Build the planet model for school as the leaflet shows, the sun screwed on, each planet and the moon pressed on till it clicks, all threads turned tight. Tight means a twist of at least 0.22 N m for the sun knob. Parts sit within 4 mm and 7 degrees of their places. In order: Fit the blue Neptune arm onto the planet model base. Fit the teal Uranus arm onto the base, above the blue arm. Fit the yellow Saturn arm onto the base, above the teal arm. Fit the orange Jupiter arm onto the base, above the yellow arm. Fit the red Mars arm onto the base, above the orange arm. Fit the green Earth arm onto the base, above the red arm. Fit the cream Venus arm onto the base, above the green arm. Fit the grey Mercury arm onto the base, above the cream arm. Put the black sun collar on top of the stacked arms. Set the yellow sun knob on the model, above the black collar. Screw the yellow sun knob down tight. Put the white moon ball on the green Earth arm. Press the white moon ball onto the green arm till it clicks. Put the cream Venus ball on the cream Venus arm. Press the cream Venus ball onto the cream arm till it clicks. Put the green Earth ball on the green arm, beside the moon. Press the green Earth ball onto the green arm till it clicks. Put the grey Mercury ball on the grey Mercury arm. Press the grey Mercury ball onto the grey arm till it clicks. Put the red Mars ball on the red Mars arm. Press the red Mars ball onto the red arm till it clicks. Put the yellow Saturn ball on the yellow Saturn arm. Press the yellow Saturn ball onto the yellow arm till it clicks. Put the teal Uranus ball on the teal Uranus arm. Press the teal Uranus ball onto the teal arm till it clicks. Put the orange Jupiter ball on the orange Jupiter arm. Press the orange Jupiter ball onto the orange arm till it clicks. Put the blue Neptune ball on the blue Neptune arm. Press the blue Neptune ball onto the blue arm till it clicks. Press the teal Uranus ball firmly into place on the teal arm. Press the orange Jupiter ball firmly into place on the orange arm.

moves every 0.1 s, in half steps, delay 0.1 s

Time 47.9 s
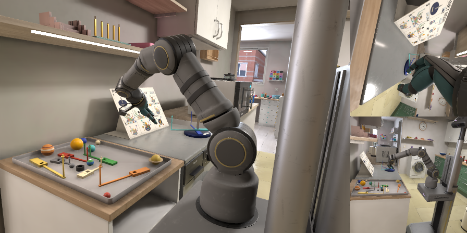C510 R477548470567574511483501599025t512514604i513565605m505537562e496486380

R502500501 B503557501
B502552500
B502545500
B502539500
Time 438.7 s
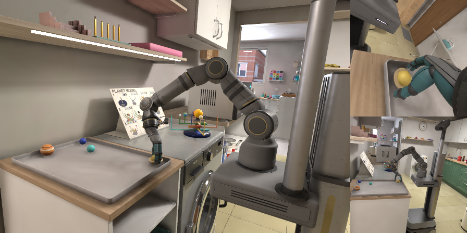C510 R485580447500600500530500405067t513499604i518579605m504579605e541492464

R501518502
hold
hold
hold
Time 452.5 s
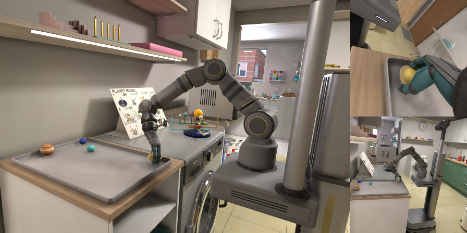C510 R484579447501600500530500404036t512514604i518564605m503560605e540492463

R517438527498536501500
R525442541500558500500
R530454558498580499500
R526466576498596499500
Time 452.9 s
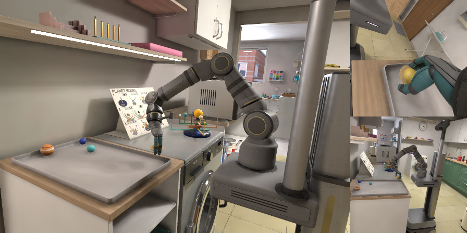C510 R487570452500600499504499400036t512514604i518564605m503560605e549485462

R509476599498606501500
R492478620498612501500
R480480636498614501500t502509499m500497499
R478480646498614501500
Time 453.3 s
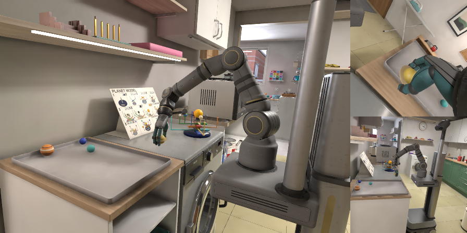C510 R488566469499600498447498415036t512514604i518564605m503560604e558480462

R484482651498614501500
R490480653499614502500
R498480651501614502500
R503480648501614502500
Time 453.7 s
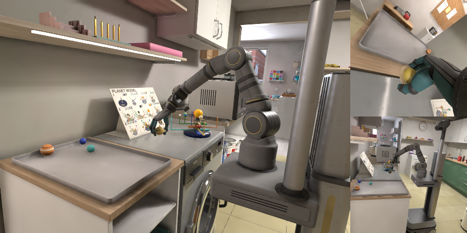C510 R485564493498600498407497462035t513514604i518564605m503560604e561479462

R510480640502614501500
R514480633502614501500
R519480619502612501500
R521480606502612501500
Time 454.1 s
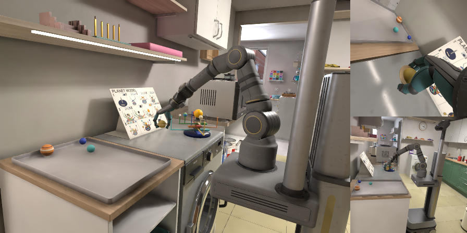C510 R488561514497600499403498524035t513514604i518564605m503560604e562478461

R528480590504614501500
R534480576504614501500
R541480562504614501500e440506427
R550478551506614500500
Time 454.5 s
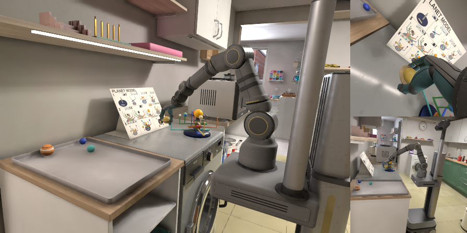C510 R493559527498600501435498576035t513514604i518564605m503560604e557478454

R565474543506614498500
R577470536508614498500
R594470529508614498500
R607472522507614496500
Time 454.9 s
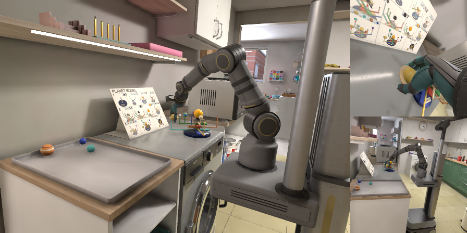C510 R505555534499600503491497600035t513514604i518564605m503560604e546482442

R621474514505614495500
R630476505505614495500
R636480498503614495500
R634482492503610495500t500509500i499492500
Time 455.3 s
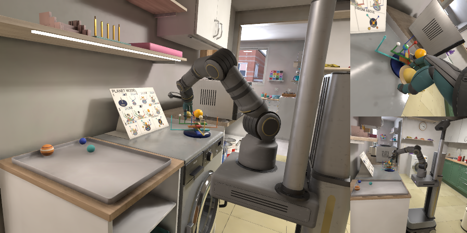C510 R525552535502600505551495586035t513514604i518564605m503560604e537489437

R619492490501598496500
R596500489500580494500
R563508494498556494500
R535512499499534496500
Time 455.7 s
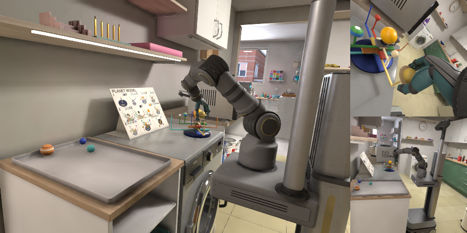C510 R542551534506600503585493553037t512513604i518565605m503560604e532494440

hold
R505506503499508498500
R501502502
hold
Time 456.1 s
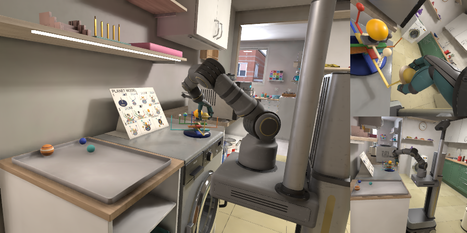C510 R543553534507600502588493546037t512513605i518565605m503560604e531495442

hold
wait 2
R500502500502500499500
R500504500504500501500
R502508499507500502500
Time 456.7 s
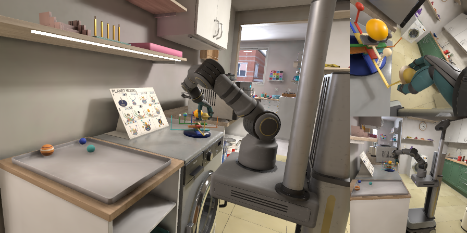C510 R543553534507600503588492546037t512513605i518565605m503560604e530496442

R502510499507500502500
R501512498
R500512500
R500512500502500499500
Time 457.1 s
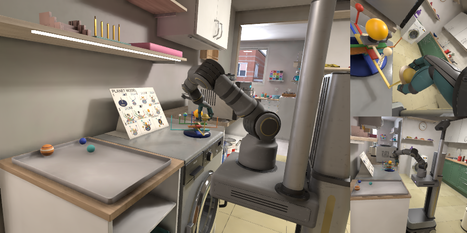C510 R543555534506600506589492546037t512513605i518565605m503560604e530496440

R501512502
R501510502
hold
hold
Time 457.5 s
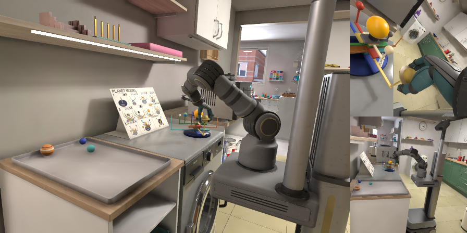C510 R544556534506600507588491546037t512513605i518565605m503560604e530497440

R500500500
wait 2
Rt500505499i500496499m500499500
Rt500499500i500499500m500499500
Ri500501500m500501500
Rt500499500i500502500m500502500
Rt500499500i500502500m500503500
Rt500498500i500503500m500503500
Rt500491500i500508500m500511500
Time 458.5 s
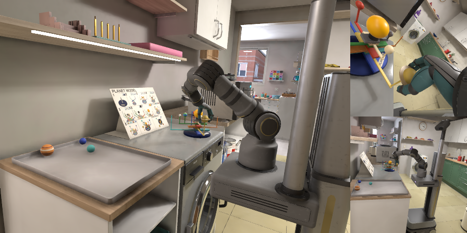C510 R543556534506600507588491546043t512510604i518568605m503563604e530497440

Rt501489500i500510500m500514501
Rt501492500
Rt501497500i500503500
hold
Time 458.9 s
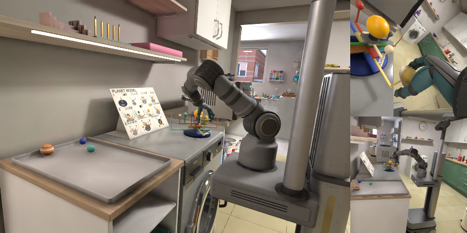C510 R543557534506600507588491546064t513501604i518578605m503576605e530497440

Rm500501500
R498488501
R498468501499500502500
R498450499t500506500i499495500m500494500
R499444498t500511500i499489500m500489500
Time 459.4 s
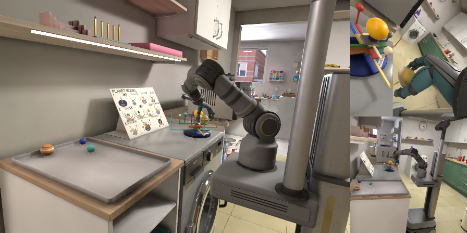C510 R543553534505600507589492546062t513502605i518576605m503576605e531495440

R499452498499500502500t500512500i500489500m500488500e511488495
R500470500499500502500t500511500i500489500m500488500e508492498
R501486502497500505500t500511500i500488500m500488500e504496501
Rt500510500i500487500m500488500
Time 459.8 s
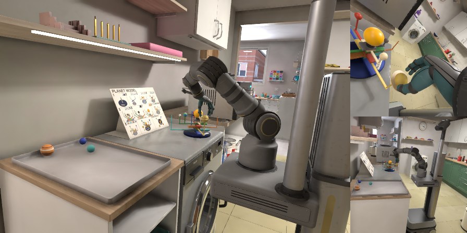C510 R543547533504600506589494546034t513515605i518562606m503561605e532493439

Rt500510500m500494500
R502498501499500502500t500509500i500494500m500494500
R502498501499500502500t500503499i500496499m500497499
R502500501497500505500t501511496i500490497m500493498
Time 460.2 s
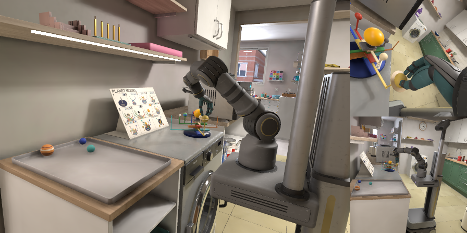C510 R543547533502600505589496546014t513525605i518552606m503552605e533493440

Rt500501500i500499500m500499500
Rt500508498i500495499m500498499
R501500502499500502500t501513496i499493497m500497498
R501500502499500502500t499497501i500502501m500501501
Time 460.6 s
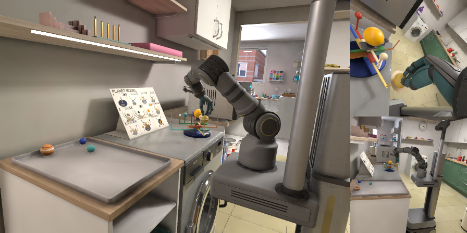C510 R543547533501600504589498546001t514534602i517545604m503549604e533492440

R501500502499500504500t499494503i500506502
Rt499492503
R501500502499500502500
Rm500501500
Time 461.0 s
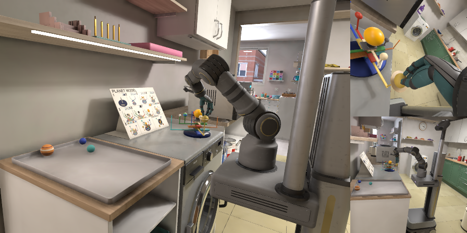C510 R543547534499600504589499546010t513528605i518551606m503550605e534492440

Rm500501500
R500504500m500501500
R500508500
R500512500
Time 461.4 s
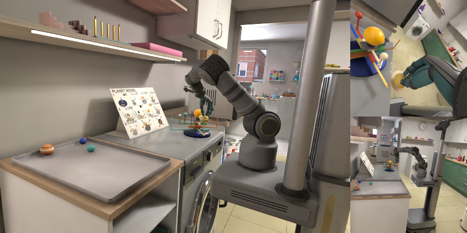C510 R543547534499600503589500546011t513528605i518551606m503551605e534492441

R500514500
R500516500m501501501
R498518501
R498518501
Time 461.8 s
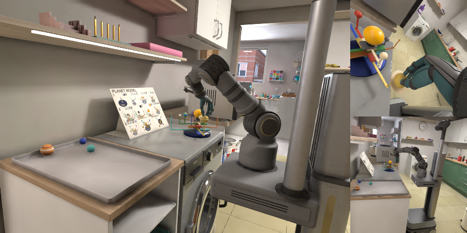C510 R544548533499600503589499546011t513527605i518551606m504551604e534492441

hold
R499516502t500501499m500502502
hold
Rt499502499
Rm499502503
